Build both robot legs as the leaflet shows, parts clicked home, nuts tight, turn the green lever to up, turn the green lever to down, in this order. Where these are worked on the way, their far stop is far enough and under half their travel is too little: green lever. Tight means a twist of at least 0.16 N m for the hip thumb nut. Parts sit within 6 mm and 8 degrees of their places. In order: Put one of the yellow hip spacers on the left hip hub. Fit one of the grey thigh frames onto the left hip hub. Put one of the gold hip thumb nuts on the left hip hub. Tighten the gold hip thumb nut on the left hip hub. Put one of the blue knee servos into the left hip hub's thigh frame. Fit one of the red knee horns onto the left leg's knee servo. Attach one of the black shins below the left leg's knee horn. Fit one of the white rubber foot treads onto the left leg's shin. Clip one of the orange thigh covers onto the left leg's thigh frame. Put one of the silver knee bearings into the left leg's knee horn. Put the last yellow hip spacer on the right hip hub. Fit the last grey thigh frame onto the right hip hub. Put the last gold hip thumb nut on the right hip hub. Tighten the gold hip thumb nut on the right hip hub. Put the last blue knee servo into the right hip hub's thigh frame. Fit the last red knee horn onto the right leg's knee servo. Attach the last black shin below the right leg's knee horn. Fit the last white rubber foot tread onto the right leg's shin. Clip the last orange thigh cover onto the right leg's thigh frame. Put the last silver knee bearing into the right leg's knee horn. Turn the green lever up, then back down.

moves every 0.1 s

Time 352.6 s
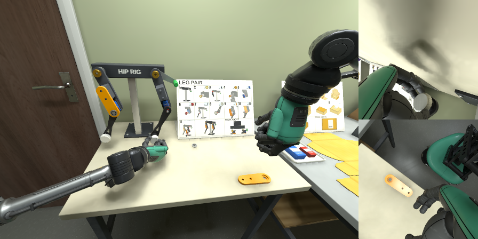C529 R561553330490570570508571430047t515516625i524577625m506577625r490540566l479539560e621526264 L477587363486500599424436489025t515475624i524435625m505435625r490457556l478458551e400568265

L499500505
hold
hold
hold
L499499501499500500500
L499498502
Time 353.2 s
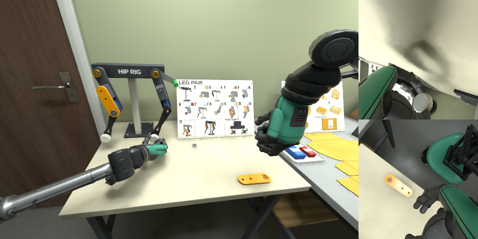C529 R561553330490570570509571430047t515516625i524577625m506577625r490540566l479539560e621526264 L477587365486501599424436490028t516477624i525434626m505434625r490457556l478458551e401568265

L499498503
L500499504
L500500504
L499500503
L499500503t500478494m501510496
